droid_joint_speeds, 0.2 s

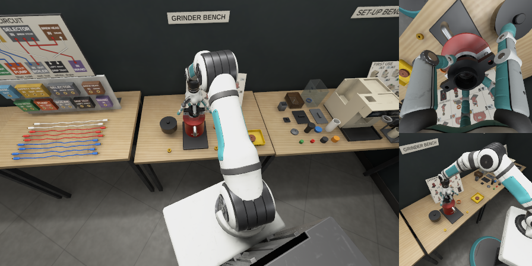R joints 10 53 78 0 49 10, 687 -114 226, -1 0 -100, 94 -35 -1, 69, tips 0 -42 146, 96 -31 143, 25 35 146, -24 34 146, -100 -33 140. Torso joints 831. Base. Camera 10 156 1007, 52 -24 -82, -41 -91 0

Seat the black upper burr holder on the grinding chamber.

[-0.02, -0.04, 0.06, -0.02, -0.06, -0.01, 0.66, 0.000, 0.000, 0.000, 0.000, 0.000, 0.000, 0.000, 0.000, 0.000, 0.000, 0.000, 0.000, 0.000, 0.000, 0.000, 0.000, 0.000, 0.000, 0.00]
